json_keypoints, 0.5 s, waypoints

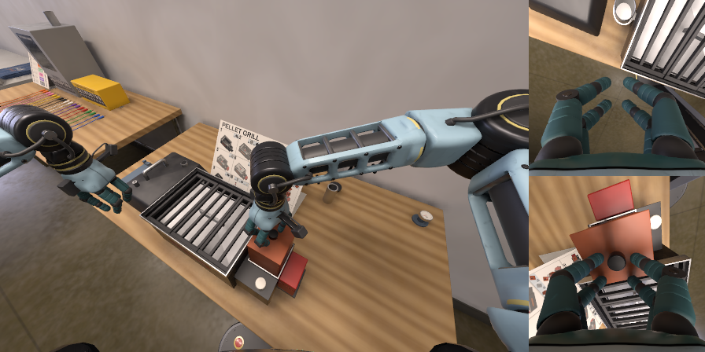R 344 -9 235, 2 0 -100, -70 71 -2, 34, tips 19 -24 131, 19 25 131, -19 23 131, -19 -23 131. L 402 387 269, 0 0 -100, -18 -98 0, 15, tips 19 16 131, 19 -15 131, -19 -15 131, -19 15 131. Base. Head 0 47. Camera 133 2 661, 68 0 -73, 0 -100 0
{"right": {"points": [341.2, -8.7, 354.8, 362.3, -28.2, 235.3, 324.9, 10.1, 234.4], "thumb": [18.9, -24.5, 130.9], "index": [18.6, 25.3, 131.1], "middle": [-18.6, 23.3, 130.7], "ring": [-18.6, -23.2, 130.9]}, "left": {"points": [402.2, 387.1, 389.2, 399.3, 369.6, 269.2, 405.6, 403.9, 269.1], "thumb": [18.7, 15.9, 131.2], "index": [18.6, -15.2, 130.8], "middle": [-18.6, -15.2, 130.9], "ring": [-18.6, 15.4, 131.0]}, "base": [0.0, 0.0, 0.000], "head": [0.001, 0.820]}

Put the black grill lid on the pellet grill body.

{"right": {"points": [341.7, -31.4, 402.7, 363.2, -51.2, 283.2, 325.1, -12.3, 282.3], "thumb": [18.9, -25.5, 130.9], "index": [18.6, 25.2, 131.2], "middle": [-18.6, 23.9, 130.8], "ring": [-18.6, -24.8, 131.2]}, "left": {"points": [402.4, 386.8, 389.2, 399.4, 369.3, 269.2, 405.8, 403.8, 269.2], "thumb": [18.7, 16.6, 131.2], "index": [18.6, -15.2, 131.5], "middle": [-18.6, -14.9, 131.1], "ring": [-18.6, 15.1, 131.0]}}
